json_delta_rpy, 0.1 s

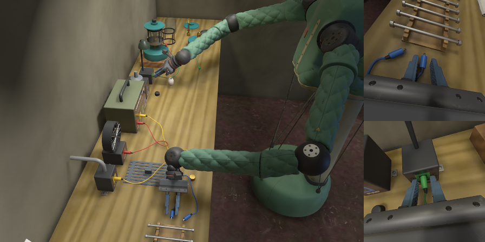R 949 -83 55, 79 -2 -62, -2 -100 1, 26. L 723 826 16, -3 82 -58, 100 4 0, 26. Base. Camera 608 1473 1037, 9 -75 -65, -99 -12 0

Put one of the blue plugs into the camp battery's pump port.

{"left": {"grip": 0.00}}
